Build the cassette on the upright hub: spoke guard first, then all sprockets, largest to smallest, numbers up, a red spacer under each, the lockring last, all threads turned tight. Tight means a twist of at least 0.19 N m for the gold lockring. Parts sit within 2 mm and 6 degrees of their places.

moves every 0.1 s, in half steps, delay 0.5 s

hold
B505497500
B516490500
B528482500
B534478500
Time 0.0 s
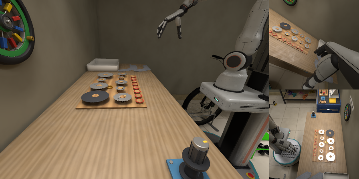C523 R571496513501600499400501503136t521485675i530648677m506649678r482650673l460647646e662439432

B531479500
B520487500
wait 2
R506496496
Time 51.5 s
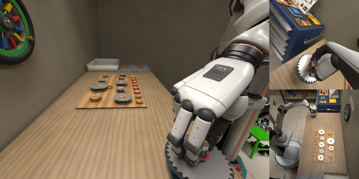C523 R537557299500600501410500457038t522536676i534595678m509596678r486561579l468559572e616457401

Rt500482500i500517500m500517500r500499507
Rt500482500i500517500m500517500r500499506l501499505
R501490503t500486500i500514500m500514500
R501478503t500493500l501500501
R501456503
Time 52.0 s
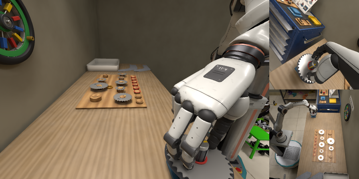C523 R537557299500600502410500457072t522519677i534613678m509613678r486558586l469557578e616457401

R501436503
R486436524
R463452560500504500500
R440476589498510499500
R429494603498512499500
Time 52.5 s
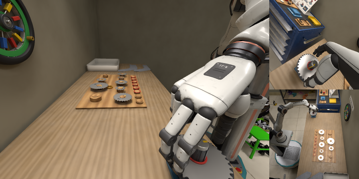C523 R537555299500600501410500457121t521495677i534638678m509637678r486557593l470555584e616457401

R424508610500514500500
R424512610502514501500
R426514609502514501500
R425516613502516501500
R425514613500518500500
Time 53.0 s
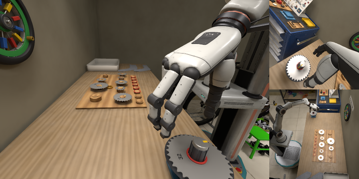C523 R530542310500600501408500460122t522495677i534638678m509638678r486557593l470555584e617452409

R425512613499518502500
R428512610501516503500
R425514611502518501500
R426514609502518501500
R426514609501516503500
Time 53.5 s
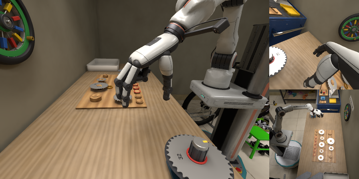C523 R509546339500600501404500473122t522495677i534638678m509638678r486557593l470555584e613449419

R426514609501516503500
R426512609501518503500
R426512609501518503500
R425512611503516504500
R425514611501516503500
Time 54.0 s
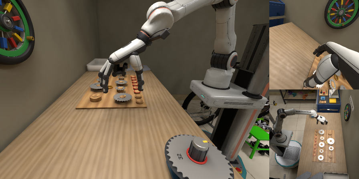C523 R489550370501600500401501489122t522495677i534638678m509638678r486557593l470555584e606450426

R426514609501516503500
R431516604501516503500
R436518598501514503500
R446524581501512503500
R458532560503510504500
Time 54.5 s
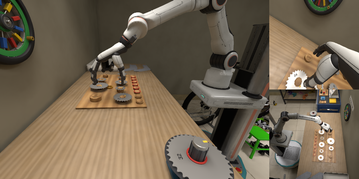C523 R468554399501600500400501504122t522495677i534638678m509638678r486557593l470555584e595455432

R476534537503506504500
R490528515
R499516502
R501506498
hold
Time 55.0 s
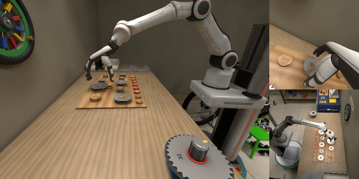C523 R450560426501600499402501518122t522495677i534638678m509638678r486557593l470555584e582465439

hold
hold
hold
hold
R503498499
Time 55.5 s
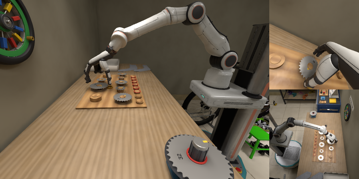C523 R447566431499600500402499520122t522495677i534638678m509638678r486557593l470555584e578468440

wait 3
R502508501
R504520502
R504524502
R502516501
R502508501
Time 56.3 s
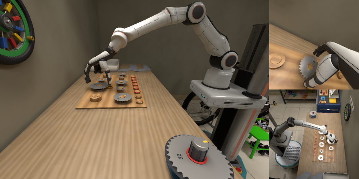C523 R447566431499600500402499520122t522495677i534638678m509638678r486557593l470555584e578468440

R502504501
hold
hold
Rt500502500i500498500m500498500
Rt500505500i500495500m500496500
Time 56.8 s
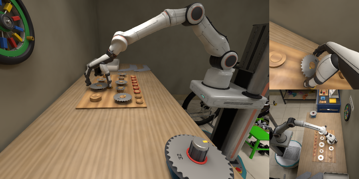C523 R447571431499600500402499520122t522495677i534638678m509638678r486557593l470555584e577469440

R502498501m500496500
Rt500504500i500496500m500495500
Rt499504500i500495500m500495500
Rt499504500i499500500m500495500
Rt500499500i500501500m500495500
Rt500503500i500498500m500499499
Rt501507501i500495501m500498500r500500497l500501498
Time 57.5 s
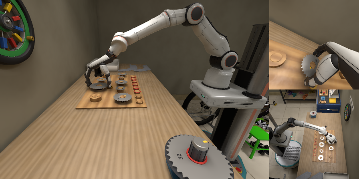C523 R447572431499600500402499520114t522499677i534634678m509635678r486557593l470555584e577470440

Rt500510501m500498500r500500496l501500496
Rt500510501i500495500m500496500r500500496l501501496
Rr500500496l501501496
Rr500500496l501501497
Rr500501496l500501497
Rr499501496l500501497
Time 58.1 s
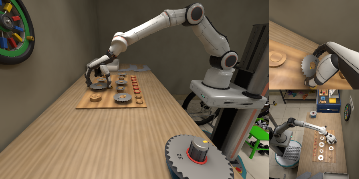C523 R447572431499600500402499520110t521500677i534632678m509631678r486557593l470556584e577470440

R502496501
R502484501r499501496l500501497
R502470501
R507452494500498500500l500501497
R518440482500496500500r500502498
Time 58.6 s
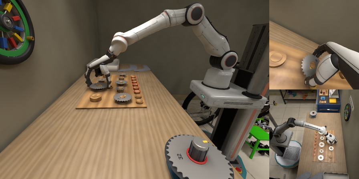C523 R447572431499600500402499520108t521501677i534631678m509631678r486557586l470557578e577470440

R535440455500492500500
R551450429500488500500
R565468409501488498500
R572478399501488498500
R577484395499488497500
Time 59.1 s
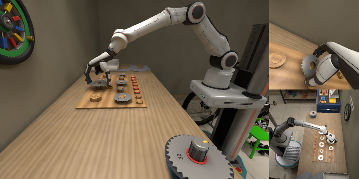C523 R447566430499600500402499520108t521501677i534631678m509631678r486558581l469559573e579468440

R576484396498488499500
R579484394498486499500
R577484395499486497500
R577484393499486497500t502508501i499495501r500501499
R577484395499484497500
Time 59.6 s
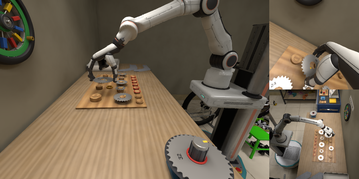C523 R461555410499600501401499510108t521501677i534631678m509631678r486560580l469559572e591458434

R577484397499484497500
R578486395499486497500
R577484393498486499500
R577484393498484499500t499509500
R576484396499486497500
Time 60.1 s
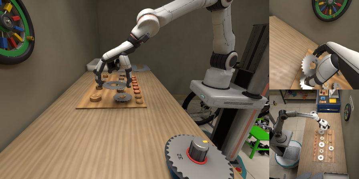C523 R481551381498600501400498498108t521501677i534631678m509631678r486560580l469559572e603451428

R576484396499486497500
R576484396498486499500
R575484398498486499500
R576486396498486499500
R576490396499486497500
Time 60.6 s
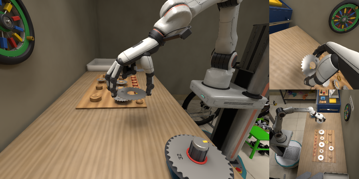C523 R501548352498600501401498484108t523501677i534631678m509630678r486561579l469559572e611449422

R573494402498488499500
R563498415498488499500
R550504431498490499500
R538510447498492499500
R524514469
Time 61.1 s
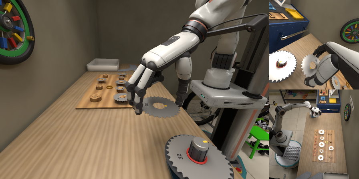C523 R521544323498600501404499471108t522501676i534631678m509630678r486561579l469559572e616450413

R510516487
R503510499
hold
R501496503498498499500
R501496503
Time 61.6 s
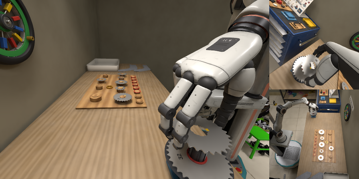C523 R537545300498600501407499462108t522501676i534631678m509630678r486561579l469559572e618455403

hold
hold
hold
hold
R500496504
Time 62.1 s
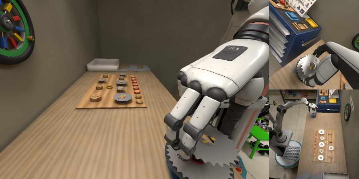C523 R538547298499600500408499461108t522501676i534631678m509630678r486561579l469559572e618456402

hold
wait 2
R499502502
R496506503
R496508503
R498506504
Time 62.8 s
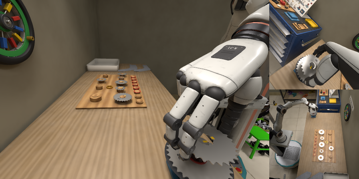C523 R538547299499600500408499461108t522501676i534631678m509630678r486561579l469559572e618455403

R498506504
R499504502
hold
hold
hold
R502504501
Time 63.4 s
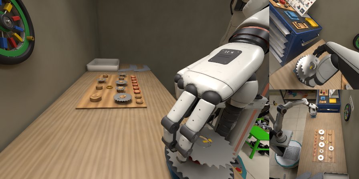C523 R537549299499600500408499461108t522501676i534631678m509630678r486561579l469559572e617456402

R504512502
R504512502
hold
R501496503
hold
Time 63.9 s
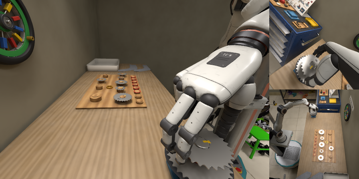C523 R537550299499600500408499461108t522501676i534631678m509630678r486561579l469559572e617456402

hold
R501502503500502500500
R499508502t500507501i500497500m500497500
R501514503t500502500i500499500m500499500
R501514503t500499500i500501500m500501500
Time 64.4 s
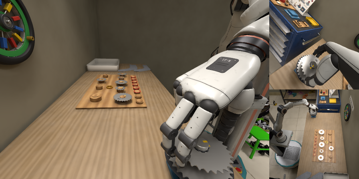C523 R537553299499600500408499461108t522501676i534631678m509630678r486561579l469559572e617456401

R501510503t500499500i500501500m500502500
R502504501t500498500i500502500m500502500
Rt500497500i500503500m500503500r500500501l500500501
Rt500496500i500505500m500505500r500496504l500499502
R501498503i500503500r500497509l501497508
Rr500498506l501498505
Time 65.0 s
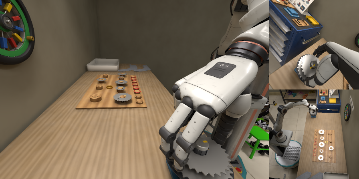C523 R537555299499600500408499462110t521500676i534632678m509631678r486561579l469559572e616457401

R501496503r500499504l501498507
R501486503r500500503l501499506
R501472503t500504500i500497500m500497500r500500507
R501452503t500510500i500492500m500492500
R500438509t500513500i500488500m500488500
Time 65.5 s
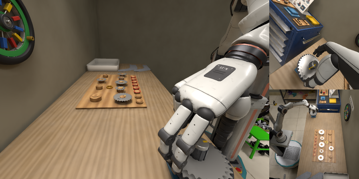C523 R537556299499600500408499462120t521495676i534637678m509636678r486557584l469558575e616457400

R493440539500498500500t500513500i500488500m500488500
R482458576t500513500i500488500m500488500
R473482604500498500500t500512500i500488500m500488500
R469500621500496500500t500511500i500488500m500488500
R470512623501496498500t500510500i500488500m500488500
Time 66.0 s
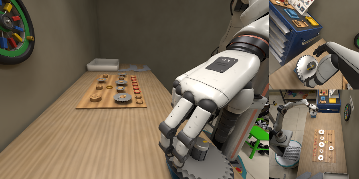C523 R537551299499600500408499462112t522500676i534633678m509633678r486557593l470556584e617456402

R469516627501496498500t500509500i500495500m500490500
R470518625500496500500t500507500i500495500m500495500
R469520627502496501500t500502500i500496500m500497500
R470518625503494499500t500502500
R470518623503494499500m500497500r500500499
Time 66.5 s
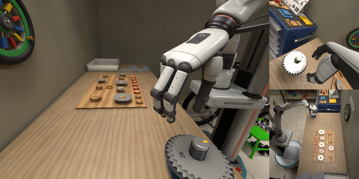C523 R532543319499600499409499459072t522520676i534613678m509614678r486557594l470556584e621447417

R469518627503496499500t500501500m500499500r499500500
R470518625503496499500
R470518623503496499500m500501500
R470518625502494501500
R470518625502494501500
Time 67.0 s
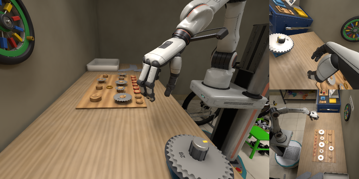C523 R524548353499600499411499455054t522528676i534604678m509604678r486557594l470556584e625442432

R470520623503496499500
R473522613503496499500
R475526599502496501500
R481532577502496501500
R488536554
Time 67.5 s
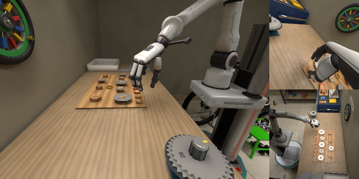C523 R515553387500600499413500451052t522529676i534603678m509603678r485557594l470556584e627441441

R494534531503498499500
R499526511
R502514501
hold
hold
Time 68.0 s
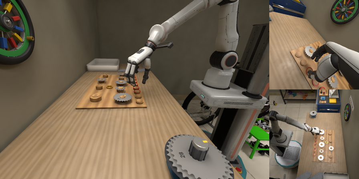C523 R508560415500600499415500447052t522529676i534603678m509603678r485557594l470556584e621442445

hold
hold
hold
R503498499
hold
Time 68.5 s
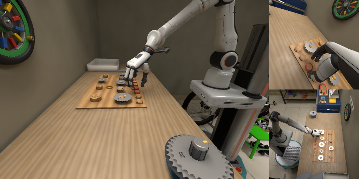C523 R508566419501600500416501446052t522529676i534603678m509603678r485557594l470556584e617443446

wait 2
R502516501
R502532501
R502536501
R501526503
R503516504
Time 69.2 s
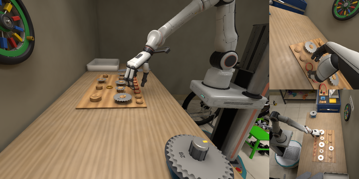C523 R508566419501600500416501446052t522529676i534603678m509603678r485557594l470556584e617443446

R502506501
R502500501
hold
R502498501
Rt500502500i500497500m500497500
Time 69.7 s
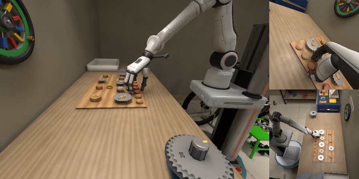C523 R508573419501600500416501446052t522529676i534603678m509603678r485557594l470556584e613444446

Rt500505500i500495500m500495500
Ri500495500m500495500
Rt500504500i500494500m500495500
Rt499504500i500495500m500495500
Ri500494500m500495500
Rt500504500i500494500m500495500
Rt500499500i500499500m500495500
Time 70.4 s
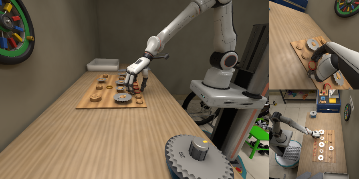C523 R508574419501600500416501447048t522531676i534601678m509600678r485557594l470556584e612444446

Rt501503499i499498499m500499499r500500499
Rt501508499i499497499m500499499r500501496l500500497
R502498501t501507499m500500499r500500496l501500496
R502486501m500498499r500500496l501501496
R503470499t500505499r500500496l501501496
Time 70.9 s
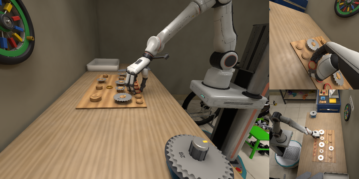C523 R508574419501600500416501447036t521535677i534593679m509593678r485557594l470556584e612444446

R504450495t500506499r500501496
R507438486r500501496l500501497
R513436459r500501497l500501497
R520444430t500507499i500496499r500501497l500501497
R525460410500500500500r500501497l500501497
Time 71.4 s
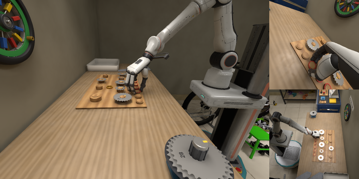C523 R508573419501600500415501447036t521536677i534593678m509593678r486557590l470556581e613444446

R526472399t500508498m500497499r500501497
R527480396t501508498i499495499r500501497l500501498
R529482397r500502498
R528484398
R529484397
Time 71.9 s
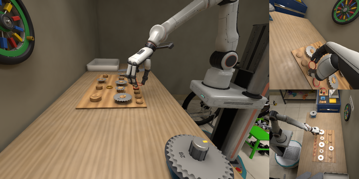C523 R510559410501600500415501447035t521536677i534593678m509593678r486558584l469558576e623441444

R529484397
R529482397
R528482398
R528482398
R530482399
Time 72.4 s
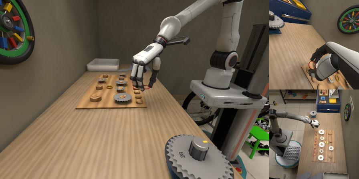C523 R517553382500600501415501447035t521537676i534593678m509593678r486560580l469559573e626441440

R528482398
R527484400r499501499
R527484400
R528484398
R529486401
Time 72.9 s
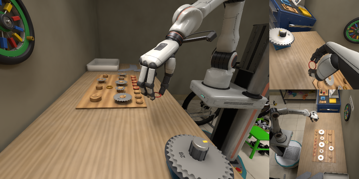C523 R523549353500600501415501447035t521537676i534593678m509593678r486560580l469559573e624442432

R529490401
R527494406
R522502417
R517510435
R511514463
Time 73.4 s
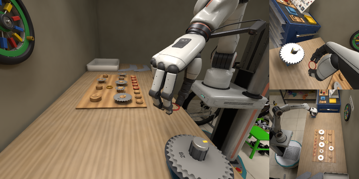C523 R530545325500600501415501447035t521537676i534593678m509593678r485561580l469559573e620446420

R507516486
R503510499
hold
hold
hold
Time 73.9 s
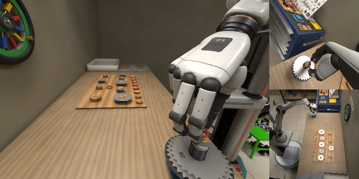C523 R536545301500600502415501447035t521537676i534593678m509593678r485561580l469559573e617454406

R502498501
hold
R502500501
R501506503
R501510503
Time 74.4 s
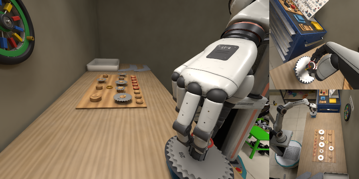C523 R537547299500600501415501447035t521537676i534593678m509593678r485561580l469559573e616455404

R501512503
R502510501
hold
hold
hold
hold
